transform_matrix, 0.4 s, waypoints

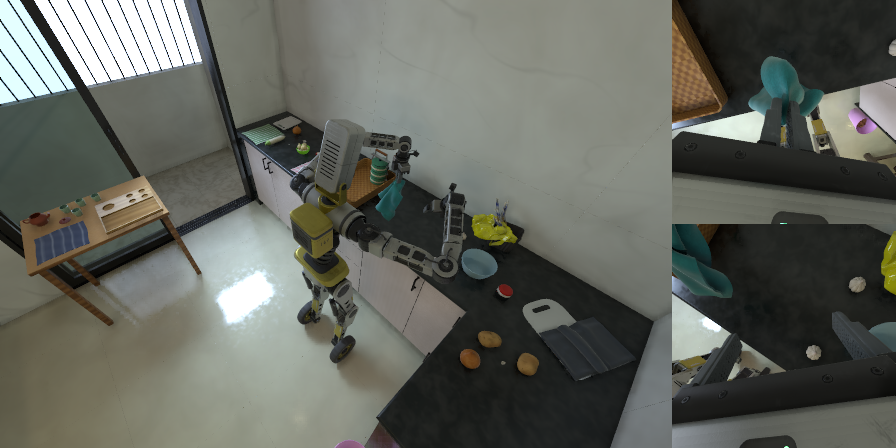R 450 -290 323, 42 39 -82, 68 -73 0, 110. L 494 -16 326, 2 -1 -100, -47 -88 0, 8. Base. Camera -537 -680 1217, 46 52 -72, 75 -67 0
right matrix: 0.598 0.684 0.417 0.450 0.560 -0.729 0.393 -0.290 0.573 -0.001 -0.820 0.323; gripper: 0.110
left matrix: 0.884 -0.468 0.016 0.494 -0.468 -0.884 -0.012 -0.016 0.020 0.003 -1.000 0.326; gripper: 0.008
base: 0.000 0.000 0.000

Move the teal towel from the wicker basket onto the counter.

right matrix: 0.598 0.685 0.417 0.450 0.560 -0.729 0.394 -0.290 0.574 -0.002 -0.819 0.323
left matrix: 0.880 -0.472 0.059 0.497 -0.470 -0.882 -0.042 -0.093 0.072 0.009 -0.997 0.245; gripper: 0.005
